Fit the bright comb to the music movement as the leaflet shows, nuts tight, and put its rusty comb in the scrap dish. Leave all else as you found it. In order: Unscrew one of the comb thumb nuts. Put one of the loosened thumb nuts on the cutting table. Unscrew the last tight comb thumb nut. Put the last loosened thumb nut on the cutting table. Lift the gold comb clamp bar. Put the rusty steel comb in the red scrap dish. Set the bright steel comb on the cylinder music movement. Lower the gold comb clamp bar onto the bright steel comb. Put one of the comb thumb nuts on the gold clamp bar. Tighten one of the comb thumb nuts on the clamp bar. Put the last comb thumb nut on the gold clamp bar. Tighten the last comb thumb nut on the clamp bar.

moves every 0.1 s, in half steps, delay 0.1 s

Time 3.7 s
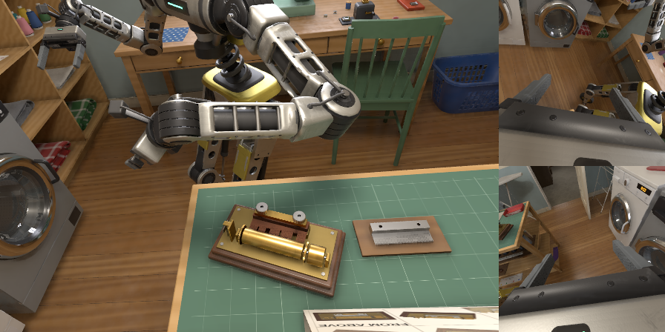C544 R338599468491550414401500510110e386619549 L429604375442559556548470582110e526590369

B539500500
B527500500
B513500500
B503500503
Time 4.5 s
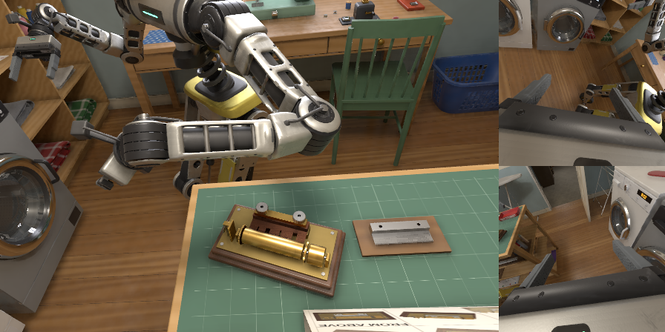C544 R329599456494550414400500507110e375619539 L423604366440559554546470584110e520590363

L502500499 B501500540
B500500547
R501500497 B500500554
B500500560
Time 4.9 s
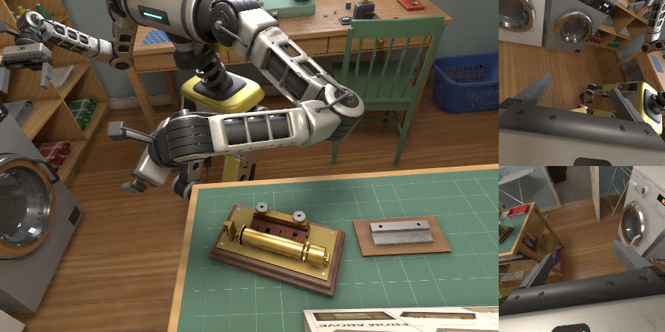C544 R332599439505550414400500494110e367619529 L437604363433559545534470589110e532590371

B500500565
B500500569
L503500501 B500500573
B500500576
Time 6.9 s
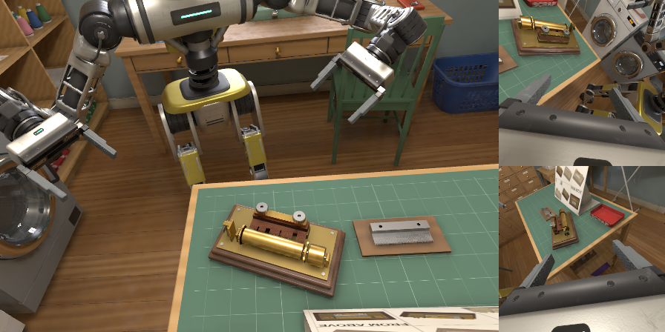C544 R418599350577550461455500411110e360619424 L538604401427559465440470575110e578590490

B500500512
R498500501 L497500499
hold
hold
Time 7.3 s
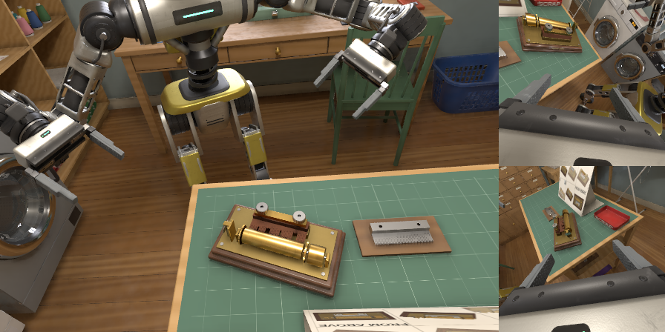C544 R420599349578550462457500410110e361619422 L539604403428559464439470573110e577590493

hold
hold
R500506500 L500506500
R500520500e501518502 L500520500e500518500
R500536500e500536500 L500536500e500536500
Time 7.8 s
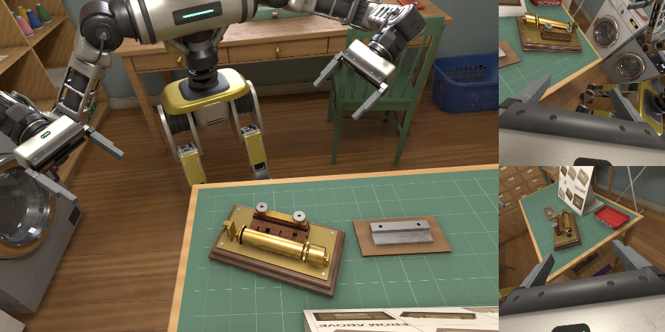C544 R420601349578550462457500410110e361620423 L539606403428559464439471574110e577591493

R500544500e500544500 L500544500e500544500
R500542500e500542500 L500542500e500542500
R500536500e498538496 L500536500e502540499
R500522500e498526494 L500522500e502528499
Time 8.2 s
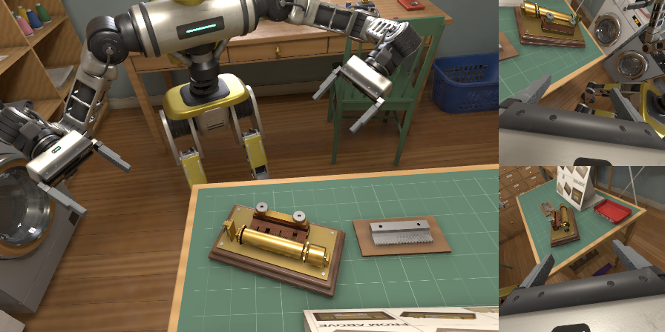C544 R420611349578550462456500410110e361630422 L539616403428559464439470573110e577601493

hold
hold
hold
hold
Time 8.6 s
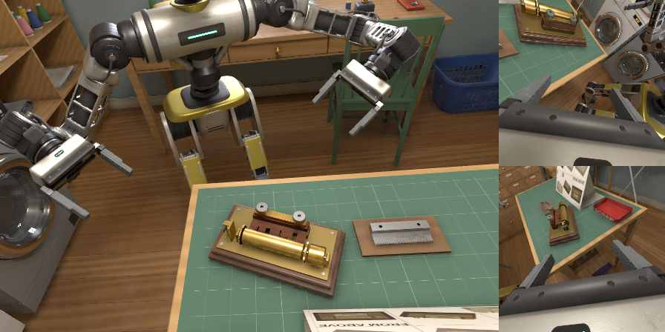C544 R420611349578550462457500410110e360631422 L539616403428559464439470573110e578602492

hold
L495502489494508492460
L488502477486516482460
L480504458475530467460
L474506444468544455472
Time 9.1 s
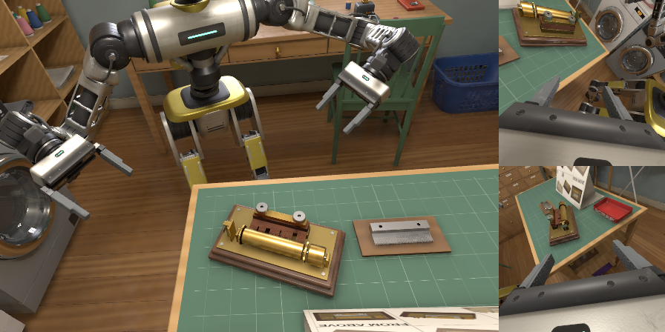C544 R420612349578550462456500410110e360631422 L537617399431564466444482581056e578605484

L470506434466552451500
L469506431466558449500
L469504431468562450500
L469504431471564452500
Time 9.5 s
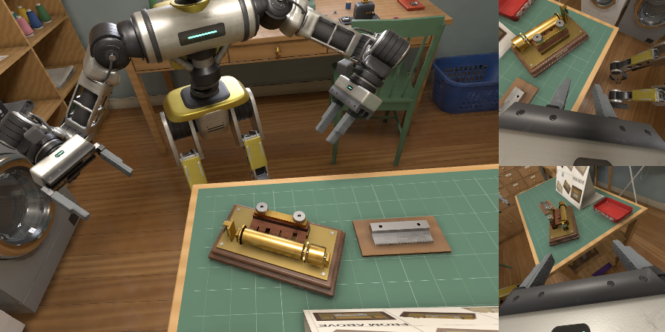C544 R420612349578550462456500410110e360631422 L531618387443577472476517596042e575608465

L469504431474568454500
L469504431479570455500
L469504433482572458500
L469504433485574461500e459448413
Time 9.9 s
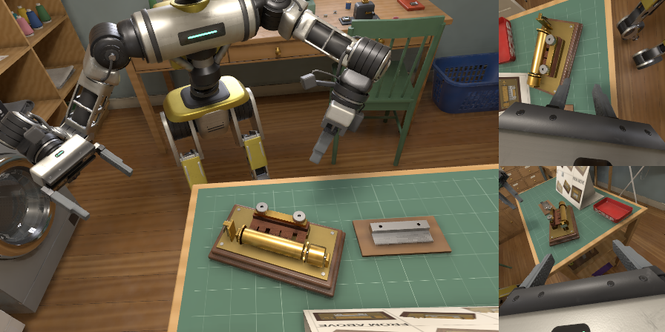C544 R420612349578550462456500410110e360631422 L523619369463591483543533584042e565601436

L469504433490576461500e452440416
L469502433493576464500
L469502433499578466500
L470504434502576469500
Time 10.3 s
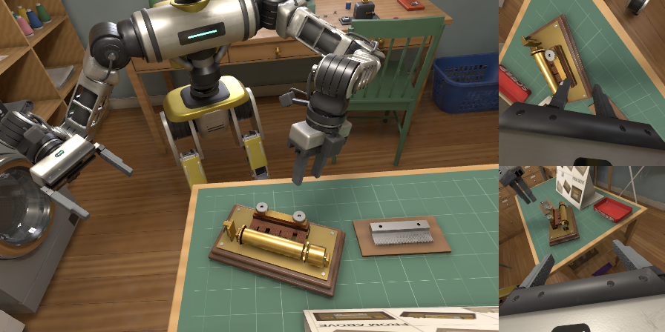C544 R420612349578550462456500410110e361631422 L517620356481598491585521548042e556591422

L474506444503564477500
L480510458504550483500
L490512476502530490500
L495512489501512497500
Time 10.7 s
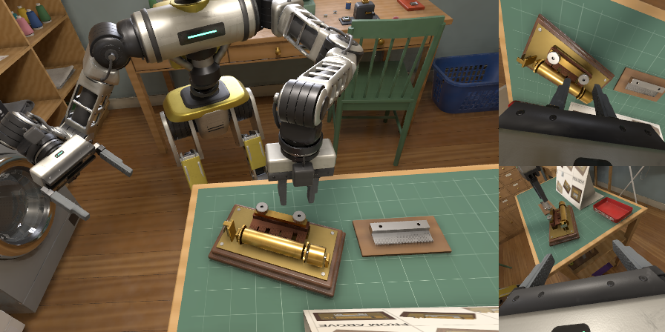C544 R420612349578550462456500410110e361631422 L511621344499600500600501499042e537581409

hold
L499504498500500500500
hold
L498500501
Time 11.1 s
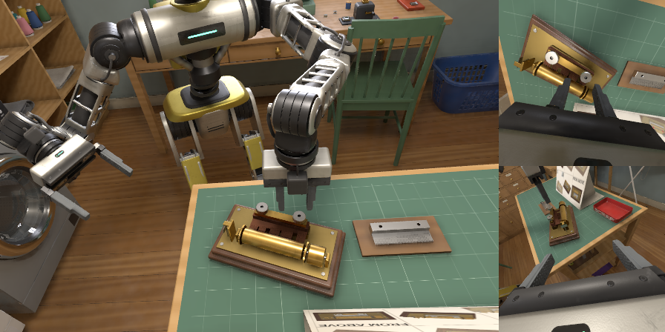C544 R420612349578550462457500410110e361631422 L511623343500600500600500496042e536581409

hold
hold
L504506500500508500500
L507516501500516500500
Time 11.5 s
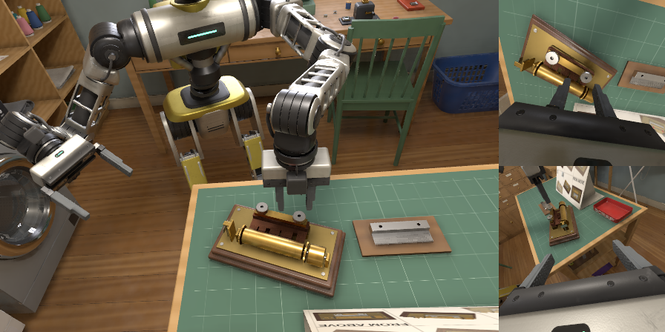C544 R420612349578550462457500410110e361631422 L510623343500600500600500495042e537581409

L510528502500522500500
L510538504500522500500
L508540503500514500500
L503536501
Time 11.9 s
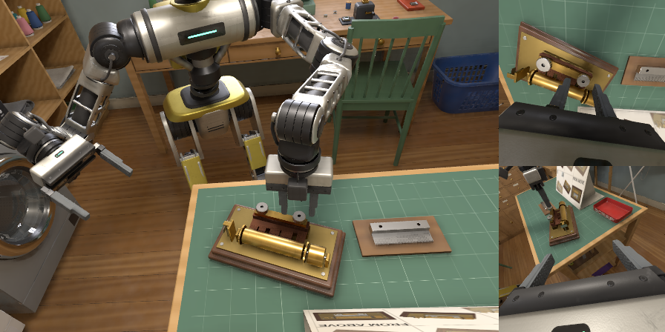C544 R420612349578550462457500410110e361631422 L512628343500600500598500481042e538584410

L500524500
L499514498
hold
hold
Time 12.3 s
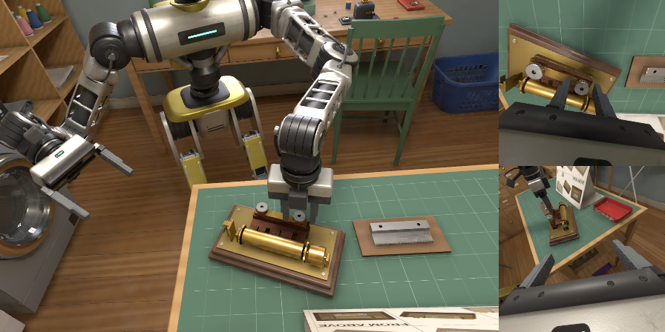C544 R420612349578550462457500410110e361631422 L513634343500600500598500479042e538586410

hold
L500500500500450500472
L500500500500400500500e496512500
L500500500500384500500
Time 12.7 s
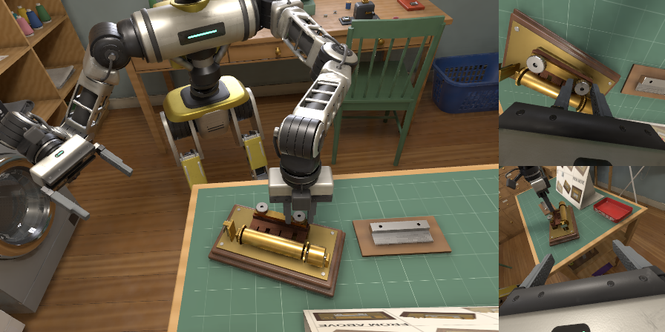C544 R420612349578550462457500410110e361631422 L513634343500600500599500516023e538588410

L500500500500384500500
L498500501500384500500
L498500501500384500500
L498500501500382500500e494514502
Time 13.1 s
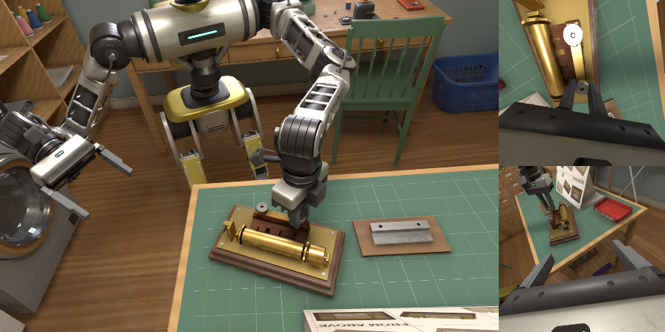C544 R420612349578550462457500410110e360631422 L513634343500600500559500581023e538589410

L498500501500382500500
L498500501500384500500
L497500499500384500500
L497500499500384500500
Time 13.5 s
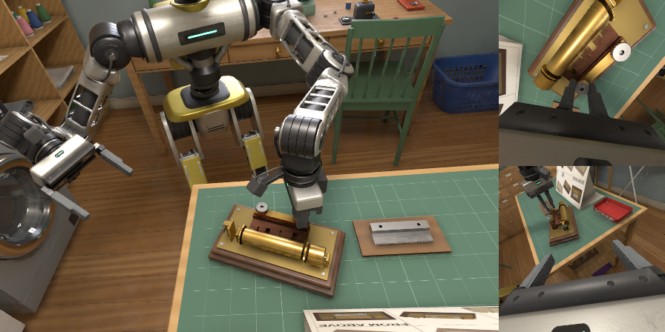C544 R420612349578550462457500410110e361631422 L513634344500600500463500593023e536592411

L499500498500384500500e489516500
L499500498500382500500
L499500498500382500500
L499500498500384500500
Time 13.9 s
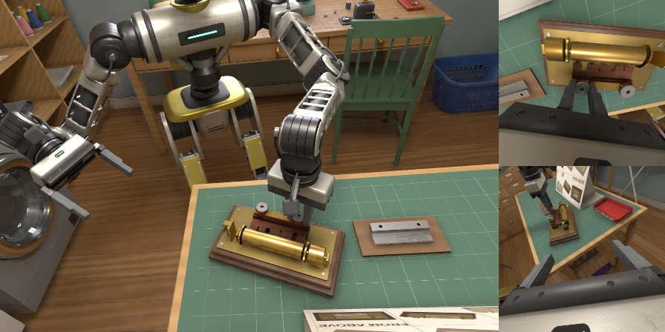C544 R420612349578550462457500410110e360631422 L513634344500600500404500529023e534595411

L499500498500384500500
L499500498500382500500
L499500498500382500500e497500499
L501500497500384500500
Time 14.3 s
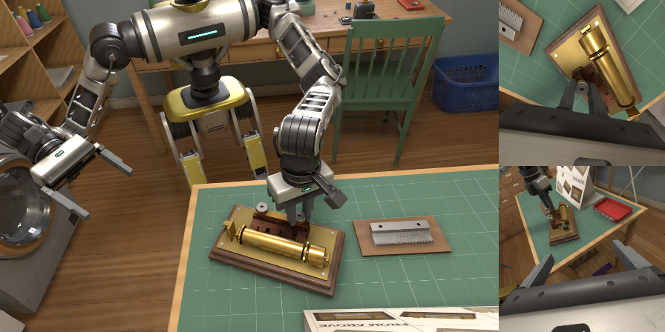C544 R420612349578550462457500410110e360631422 L513634344500600500417500444023e533596411

L501500497500384500500e497500499
L501500497500382500500e504492500
L502500499500382500500
L502500499500382500500e500500500
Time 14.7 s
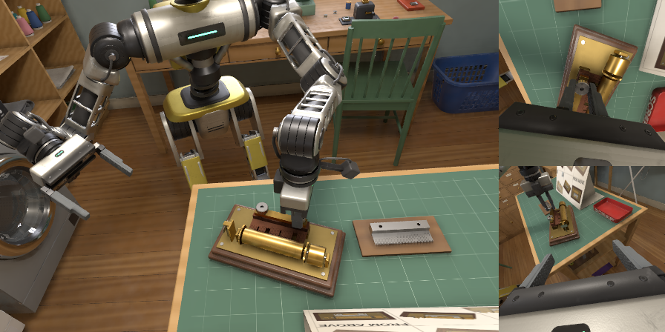C544 R420611349578550462457500410110e360631422 L512634344500600500481500402023e533596411

L502500499500384500500
L502500499500384500500
L500500500500390500500
L500500500500432500500
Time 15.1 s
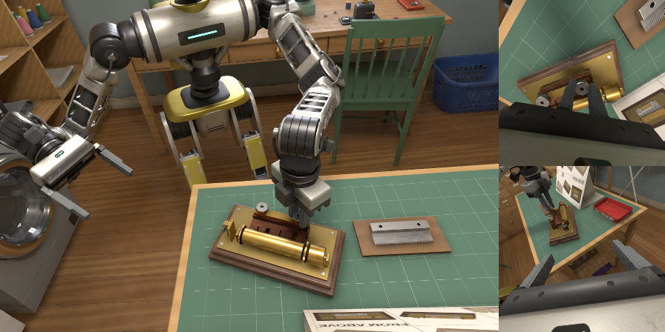C544 R420612349578550462456500410110e360631422 L512634343500600500564500423023e532597411

L500500500500478500500
hold
hold
L500500500500550500511
